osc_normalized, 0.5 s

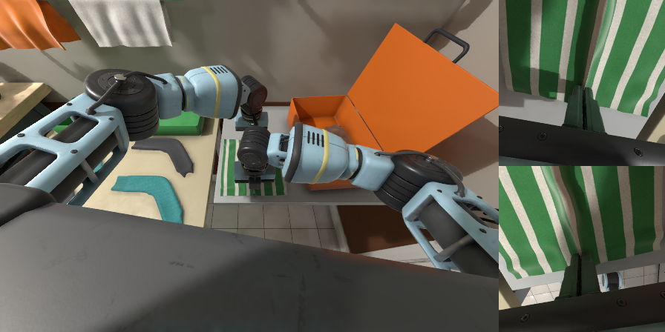R 417 35 808, 1 -1 -100, 18 -98 1, 2. L 616 75 809, 1 0 -100, -17 99 -1, 2. Base. Head 9 57. Camera 179 11 1306, 53 9 -84, 16 -99 0

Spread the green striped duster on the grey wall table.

[0.014, -0.069, 0.303, -0.041, -0.011, 0.000, 1.00, 0.011, -0.071, 0.304, -0.036, -0.009, 0.009, 1.00, 0.000, 0.000, 0.000, 0.000, 0.000]
